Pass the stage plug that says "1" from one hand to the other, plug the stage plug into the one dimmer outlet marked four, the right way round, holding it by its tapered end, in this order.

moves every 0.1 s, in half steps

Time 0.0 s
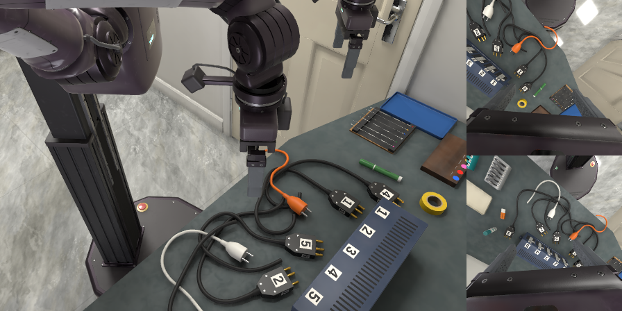C547 R503612350500600501502499600110e430530329 L554618433500600500502500600110e497541483

R497498503 L497498503
R497502503 L497502503
R497512503e507512501 L496512502e502516494
R496526502e504526501 L496526502e500532494
R497536500e504538501 L497538503e500542494
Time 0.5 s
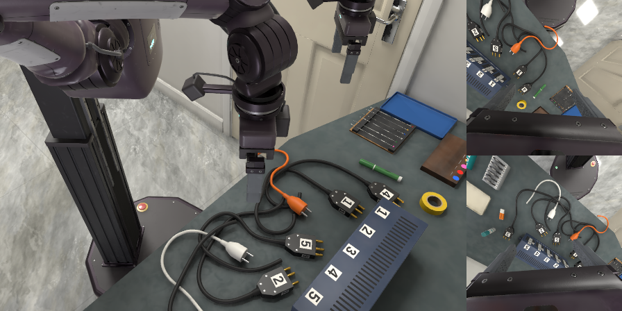C547 R502616350500600501502499600110e430533329 L554622433500600500502500600110e497544483

R499544501e507542498 L497546503e503548497
R497548503e510542498 L497548503e504548498
R497544503e507540498 L497544503e503544497
R497538503e506538500 L497540503e501542496
R497534503e506536502 L496534504e500542494
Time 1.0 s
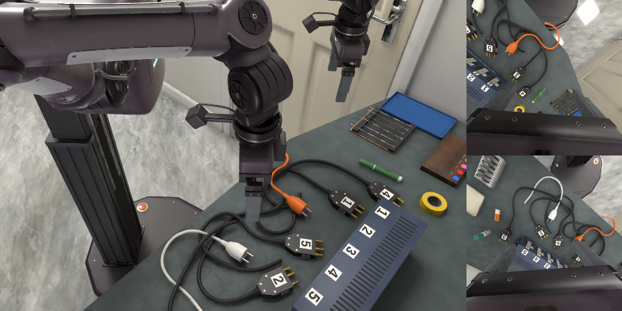C547 R503629350500600501502499600110e431545328 L554635433500600500502500600110e497556484

R497534503e506538502 L496536504e500542494
R497536503e506538502 L497538503e501544493
R499538501e504538501 L497538503e501544493
R499540501e506540500 L497540500e501544493
R496540502e506540500 L496540502e502544494
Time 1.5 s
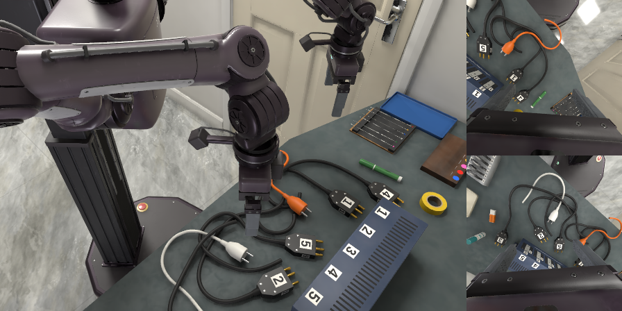C547 R503640350500600501502499600110e431556328 L554646433500600500502500600110e497567484

R496536502e504538501 L497538503e501542496
R497534503e506536502 L497536503e500542494
R497534503e506536502 L497534503e498542493
R499528501e503536505 L497528503e497538492
R499516501e503524505 L496516502e497528492
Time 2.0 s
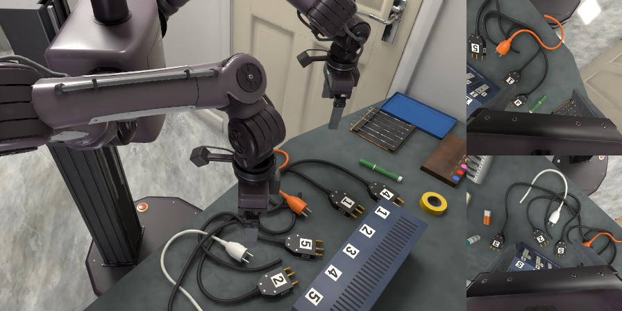C547 R503649350500600501502499600110e430566329 L554655433500600500502500600110e497577484

L496504502
hold
hold
hold
hold
L500502497499502499464
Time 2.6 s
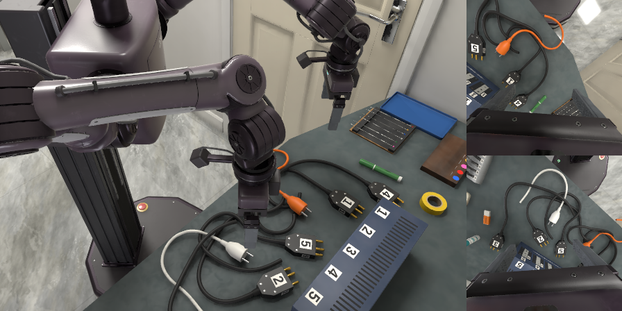C547 R503649350500600501502499600110e430568329 L554655433500600500502500600110e497579483

L501504490497506495500
L504510480495512490500
L508518473495518488500
L512524462495522485500
L513530455493526483500
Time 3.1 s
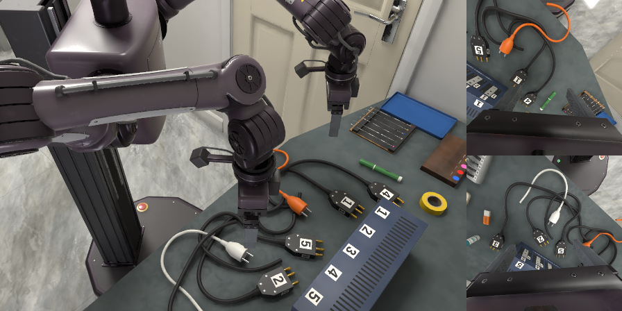C547 R503649350500600501502499600110e430568329 L557659426509600496515503599080e498580484

L513536452492526482500
L513540452492526482500
L514544454492526482500
L513548455490526481500e511522491
L512552457492526479500
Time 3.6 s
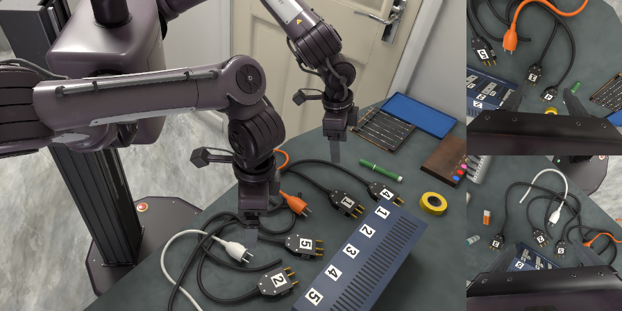C547 R503649350500600501502499600110e430568329 L561671412523596485540505591074e501586483

L512554460493526481500
L513556464492528482500e521548500
L514556469492526482500e522552506
L513552477493522483500
L509544481494520486500
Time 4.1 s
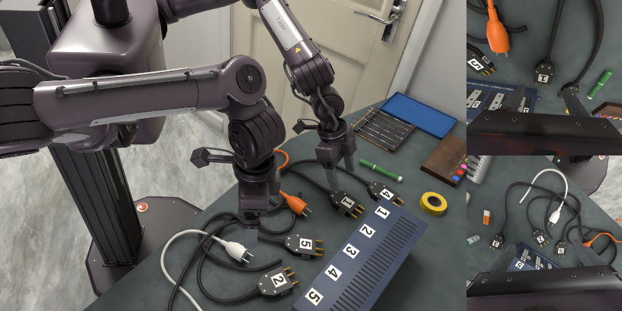C547 R503649350500600501502499600110e430568329 L565687402533590472562502579074e505597482

L505530488494514489500
L504516496497508492500
L500506500
L497500500500502500500
hold
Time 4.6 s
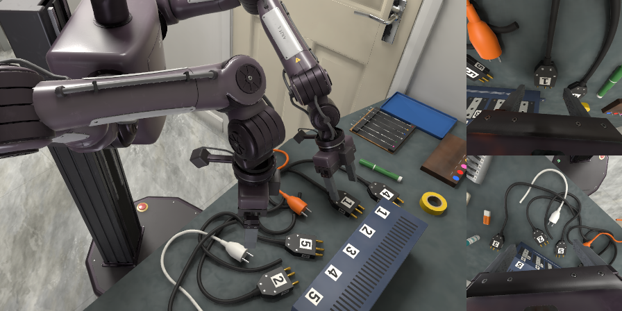C547 R503649350500600501502499600110e430568329 L566691400536588467568500574074e506600483

hold
hold
hold
L499498504
L498498506
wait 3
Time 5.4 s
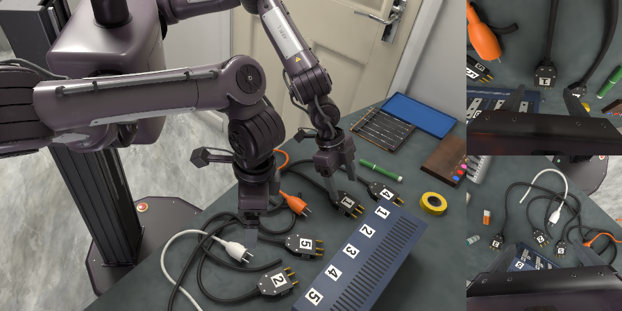C547 R503649350500600501502499600110e430568329 L566691401535588467568500574074e506600483

L500504500
L504512496
L509524492
L513534488
L515540486
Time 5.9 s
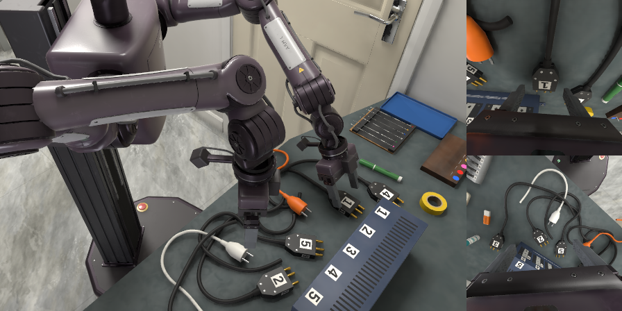C547 R503649350500600501502499600110e430568329 L569698398535588467568500573074e507604480

L515538486500502500500
L511528491e500538479
L505516497e501528487
L500506500
hold
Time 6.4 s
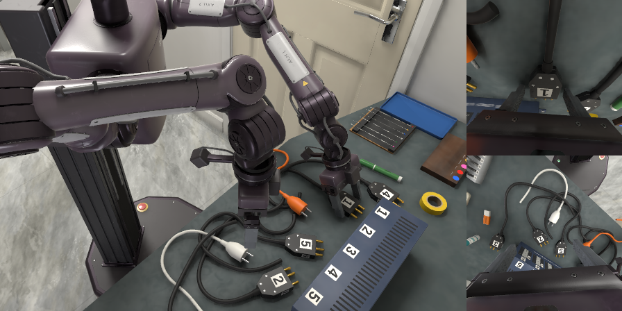C547 R503649350500600501502499600110e430567329 L571704396535588467568500573074e507612476

hold
L497498503500500500460
L499498501500500500460
L499498501500500500460
hold
L497498503500500500460
L497498503500500500460
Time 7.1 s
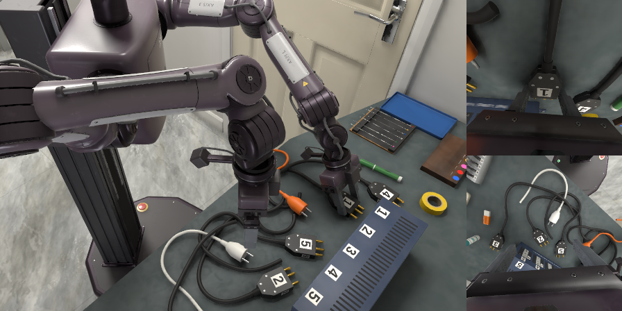C547 R503649350500600501502499600110e430567329 L571704396535588467568500573054e507612476

L497498503500500500490
L497498503500500500490
L497498503500500500490
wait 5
L497488503
L495474503500502497500
L490454505501506493500
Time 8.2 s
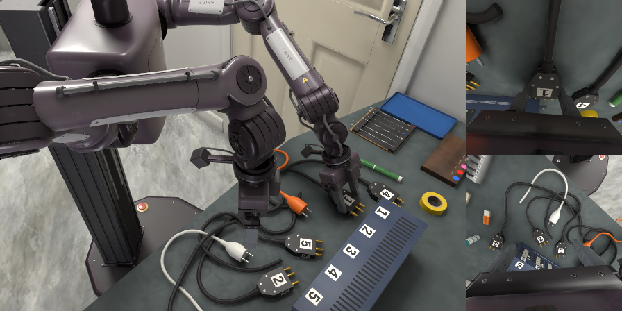C547 R503649350500600501502499600110e430567329 L571700396536587467569499572053e507610477

L486438506501512490500
L483428507503518487500
L483426504505522483500e490444518
L480428501506524478500
L477432501507526477500
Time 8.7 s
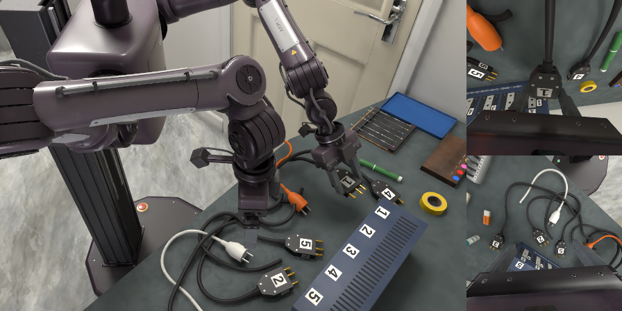C547 R503649350500600501502499600110e430568329 L566682396544582462580484558053e505596484

L473436500507528477500
L473440500507528477500e481452515
L472442499507528477500
L467446498507528477500
L464448495507528477500
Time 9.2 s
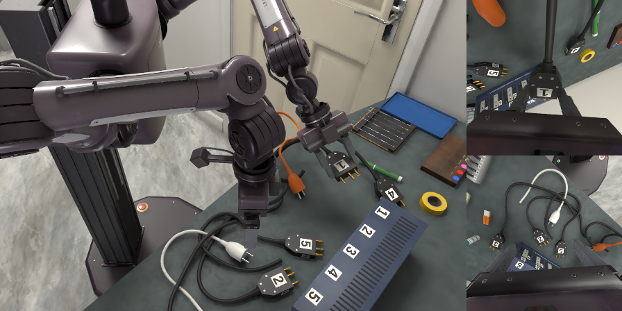C547 R503649350500600501502499600110e430568329 L559666396551573454586461533053e500583491

L464450495507528477500
L464454495507528477500e478464510
L460458494508528475500
L460462494508526475500
L458464493507526477500
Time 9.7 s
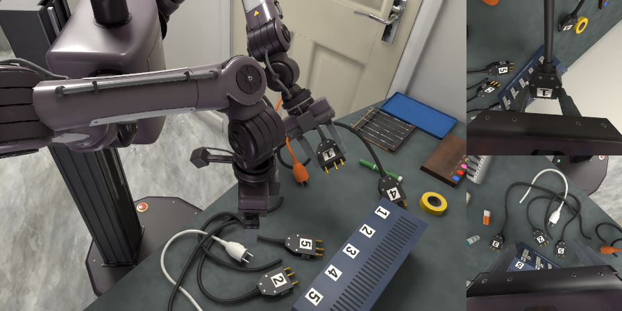C547 R503649350500600501502499600110e430568329 L549655393553564445580441508053e494573495

L457466491507528477500
L458470493506528476500e479476505
L458474493507528474500
R497496503500500500460 L456476493508528475500
R499494507500496500460 L454480491508526475500
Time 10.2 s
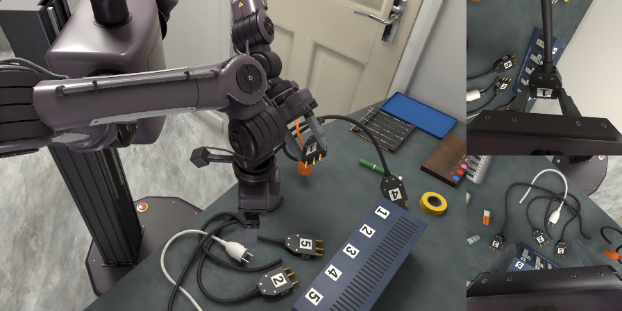C547 R503649350500600501501499600110e430567329 L537648390551555434563424485053e489567498

R504490514503492500460 L455482490508526475500
R509482526504484501500 L457486491506528476500e486486498
R516474539506478502460 L456490493506528476500e487488499
R523464552507472504460 L456492493506528476500e491492498
R529454561509468502466 L458496493506528476500e493494496
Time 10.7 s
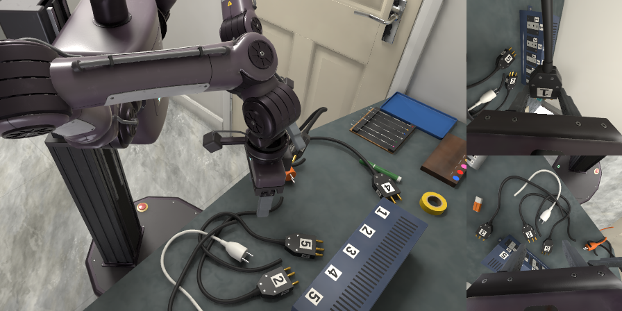C547 R508642360497600506481494598070e435563333 L526645387544548424538413467053e485564499

R532450569509466502500e547482528 L458500493507528474500e494496495
R531450570510466504500e551484530 L456502493508528475500
R531456570512466505500 L458504493506526476500
R528462568510468504500e546482538 L460508494506528476500
R522476562511468502500e551500521 L463512494507528474500
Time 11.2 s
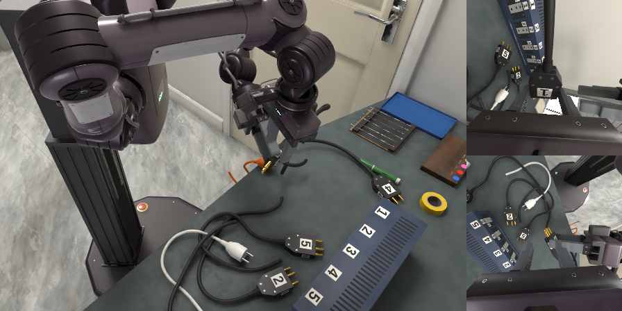C547 R516630378490599513452484586042e447557343 L515647385534543416507410456053e484563497

R517488553511468502500e556512507 L464514495506528476500
R511502542509470502500e551514503 L467516495506524478500
R506510532507474501500e538512502 L473514497506520481500
R500512521504482501500e526510501 L480510498503516484500
R497508513504490501500 L489504501501510490500e514514505
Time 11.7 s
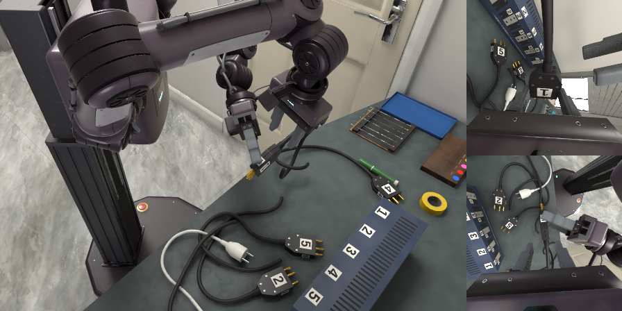C547 R519632387485597517434477571042e458560344 L508651383524542413482413453053e485564494

L493502502501504496500e513512509
R497500503500498500500
hold
hold
hold
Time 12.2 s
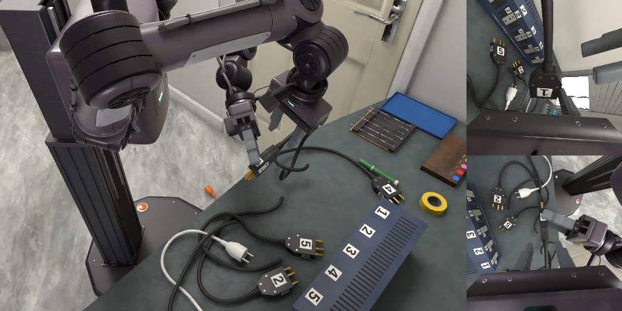C547 R519632387484597517433477570042e458561344 L508652383524542413481414453053e487565495

hold
R496498504
hold
hold
hold
R496504502
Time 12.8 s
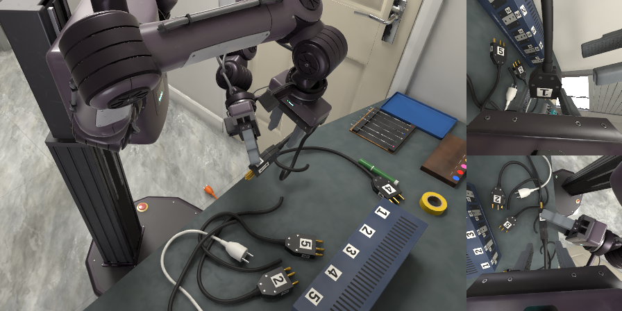C547 R519632388484597517433477570042e458561344 L508652383524542413482414453053e487565495

R495510503
R492522506
R489534506
R488546508
R486552509
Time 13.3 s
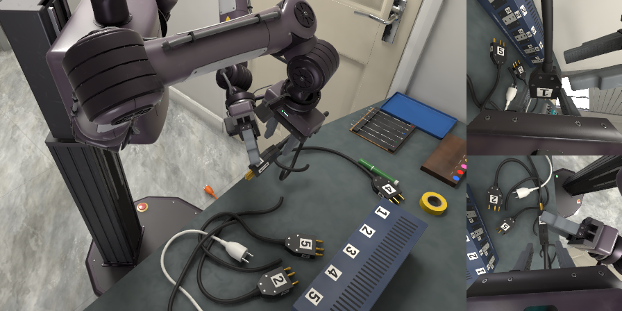C547 R517640389484597517433477570042e459564339 L508652383524542413482414453053e487565495

R488548511500502500500
R489542509
R493530507
R495518506
R496506504
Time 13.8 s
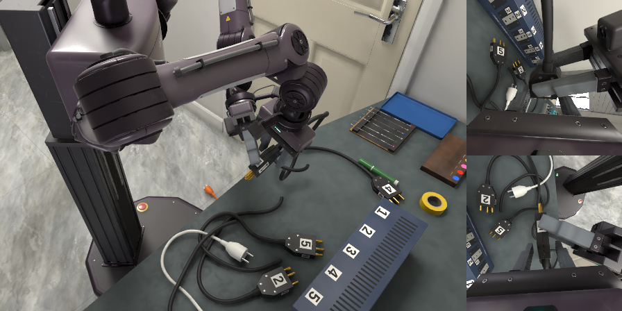C547 R515651390484597517433477571042e462569336 L508652383524542413482414453053e487565495

hold
hold
R497498500500500500460
R497498500500500500460
R497498503500500500460
hold
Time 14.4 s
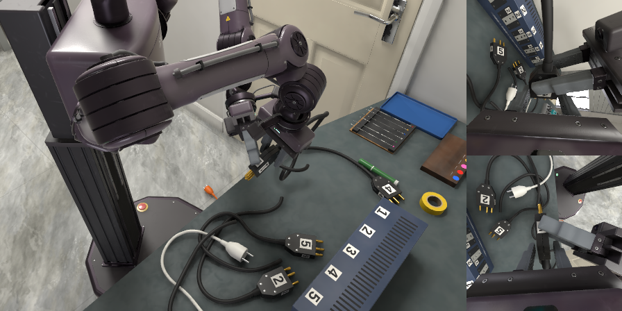C547 R515651390484597517433476571027e462569336 L508652383524542413482414453053e487565495

R497500503500500500473
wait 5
L499498501501500499521
hold
hold
hold
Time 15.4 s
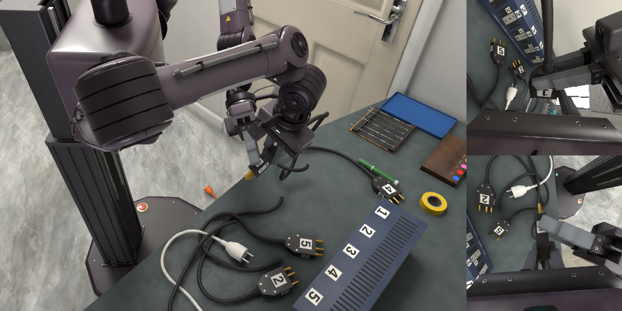C547 R515651390484597518433476570019e462569336 L508652383524542413482414453053e487565495

R497498503
L497498503
hold
hold
Le515516513
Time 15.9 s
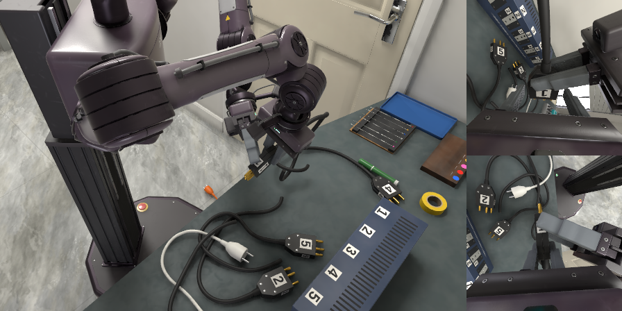C547 R515651390484597517433476571019e462569336 L508651383524543413481414453074e486565495

Le536538535
Le545554548
Le546562551
Le542568546
Le538570542
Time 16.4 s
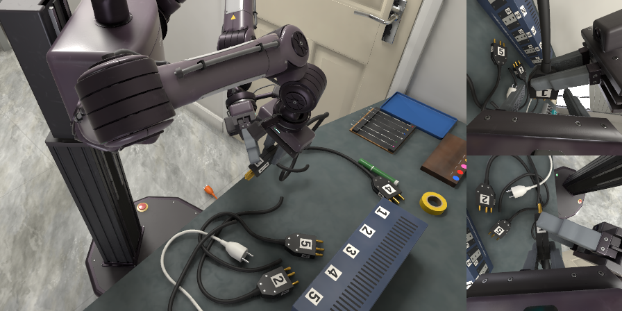C547 R515651390484597517433476571019e462569336 L508651383524543413481414453074e497579507

Le533574538
Le529576534
Le524576530
Le521580524
Le517580523
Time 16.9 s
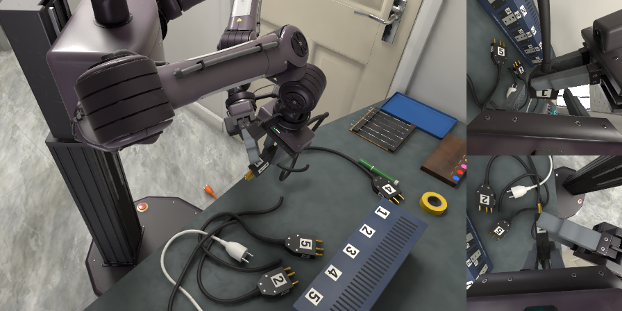C547 R515651390484597517433476571019e462569336 L508651383524543413481414453074e504599516

Le514584515
Le508582515
Le506582508
Le502582504
Le497584500
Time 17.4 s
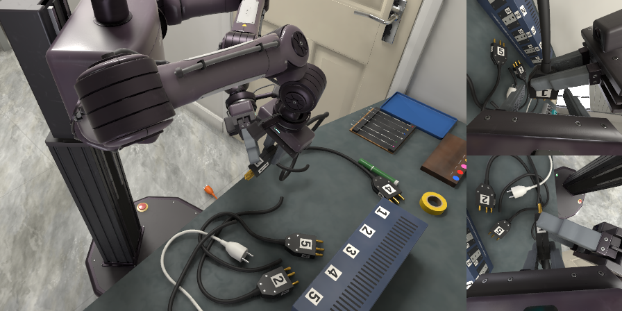C547 R515651390484597517433476571019e462569336 L508652383524543413481414453074e507621518

Le494582498
L496498502497500500500e488578495
Le484580488
Le481580483
Le477578477
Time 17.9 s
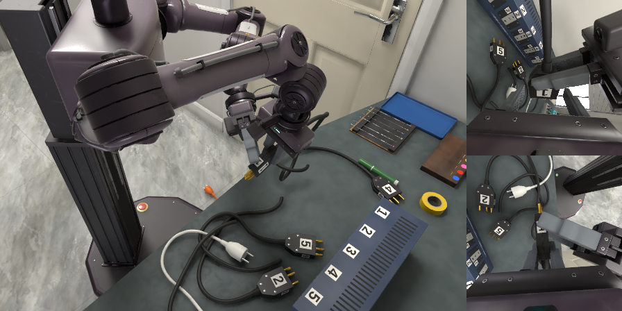C547 R515651390484597517433476571019e462569336 L508652383524542412481414453074e503644516

L499498501e476572476
L496494510e481546488
L493490520e491514508
L488480540e495494527
L485470559
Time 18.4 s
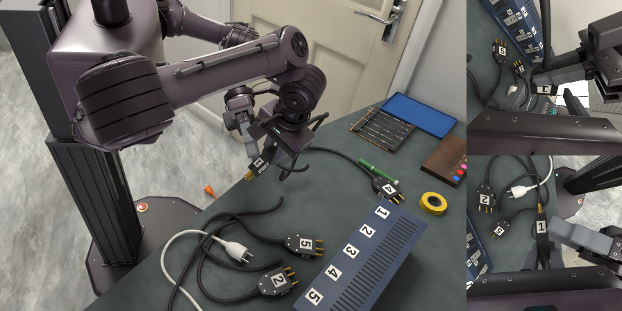C547 R515651390484597517433476571019e462569336 L507650388524542412481413454074e499653516

R499494501499496499500 L486462573
R499494499499492499500 L488460580
R498492493497486497500 L489460581
R499490489494480495500 L492460578
R500490484491472495500 L493460577
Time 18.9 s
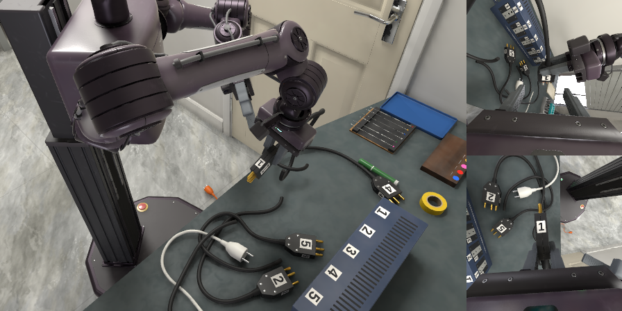C547 R515650389484598513426480564019e462567338 L504639409524542412481413454074e494646534

R500490482488468495500 L493460577
R499494480490468494500e504486520 L493464571
R497500479490468494500e509498505 L492468560e467502535
R497508476490466494500e509500505 L493476542e488542489
R500512473490466494500 L496486526e504564456
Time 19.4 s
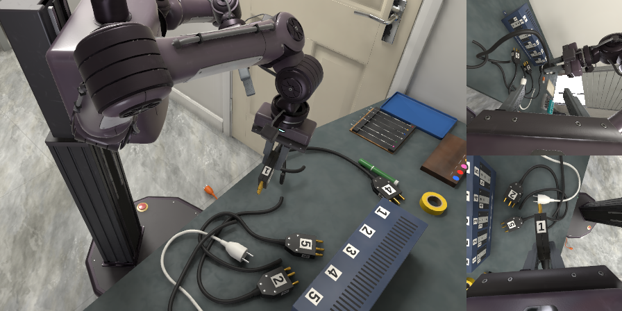C547 R515650383488599498409489539019e462563342 L503630426524542412481414453074e485646545

R501516474490466494500 L499492513e509546460
R501518474488466495500 L499496504e504518480
R498522475488466495500e506502500
R498526475490466494500e510514485
R500530473491468495500e510516485
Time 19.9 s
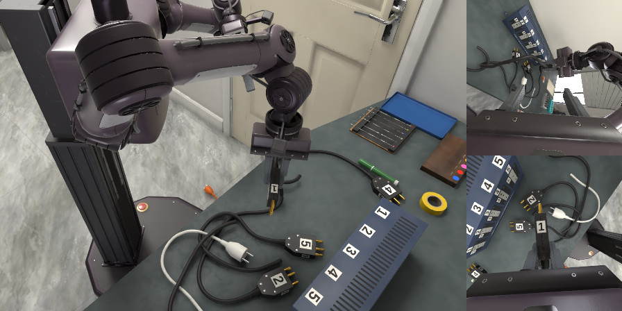C547 R516656376496599484400497508019e462564342 L503630428524542412481413454074e486652540

R501532472491468495500
R501536472490466494500e509514490
R501536474490466494500e513524482
R503538476488466495500e515524484
R504540474488466495500
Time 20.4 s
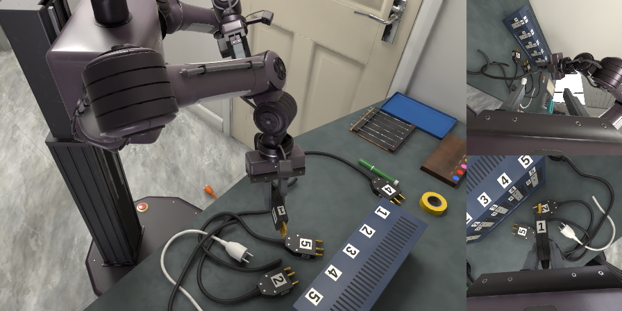C547 R517667368507597475403501476019e464569338 L503630428524542412481413454074e486652540

R506542476490466494500
R506542476488466492500e513520488
R504542477487466494500e517530481
R507544477488466495500e517532481
R511546478488468495500e516528485
